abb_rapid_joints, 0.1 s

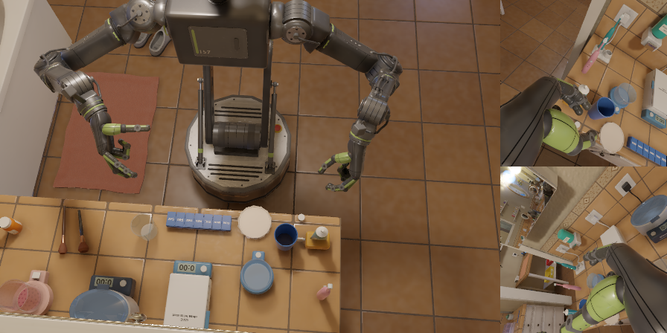R joints 57 59 -26 121 -100 57 -67, 489 -150 445, 21 97 -13, 91 -24 -35, 96, tips 15 -12 123, 23 106 124, 6 106 125, -10 40 66, -21 39 60. L joints 12 60 14 118 73 -79 84, 463 328 269, 27 -76 -59, -76 -54 36, 31, tips 15 -24 124, 24 -70 125, 6 -70 125, -10 -40 66, -21 -39 59. Torso joints 432. Camera 905 181 1474, -36 -5 -93, -8 100 -3
T_ROB_R: MoveAbsJ [56.5,59.2,-25.6,120.7,-100.2,57.1,-67.3], vmax, fine, tool0;
T_ROB_R: g_MoveTo 96.0;
T_ROB_R: Set_thumb [15.0,-12.3,123.0];
T_ROB_R: Set_index [23.2,105.5,124.3];
T_ROB_R: Set_middle [6.1,106.3,125.3];
T_ROB_R: Set_ring [-10.1,40.2,66.5];
T_ROB_R: Set_little [-21.1,39.4,59.6];
T_ROB_L: MoveAbsJ [12.1,60.5,13.6,118.0,73.5,-78.9,83.9], vmax, fine, tool0;
T_ROB_L: g_MoveTo 31.1;
T_ROB_L: Set_thumb [15.2,-24.2,124.0];
T_ROB_L: Set_index [23.8,-70.2,125.3];
T_ROB_L: Set_middle [5.8,-70.4,124.9];
T_ROB_L: Set_ring [-10.1,-40.2,65.8];
T_ROB_L: Set_little [-21.3,-39.2,59.1];
Set_torso [432.5];

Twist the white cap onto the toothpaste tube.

T_ROB_R: MoveAbsJ [56.3,59.3,-25.5,120.7,-100.1,56.9,-67.4], vmax, fine, tool0;
T_ROB_R: Set_thumb [14.9,-12.0,123.1];
T_ROB_R: Set_index [23.1,105.6,124.3];
T_ROB_R: Set_middle [5.9,106.3,125.3];
T_ROB_R: Set_ring [-10.2,40.2,66.7];
T_ROB_R: Set_little [-20.8,39.3,59.6];
T_ROB_L: MoveAbsJ [21.7,60.6,-4.5,117.6,64.0,-80.3,81.2], vmax, fine, tool0;
T_ROB_L: g_MoveTo 33.4;
T_ROB_L: Set_thumb [15.2,-22.6,124.4];
T_ROB_L: Set_index [23.8,-70.7,125.3];
T_ROB_L: Set_middle [5.8,-71.4,125.4];
T_ROB_L: Set_ring [-10.1,-40.3,65.4];
T_ROB_L: Set_little [-21.1,-38.4,59.6];
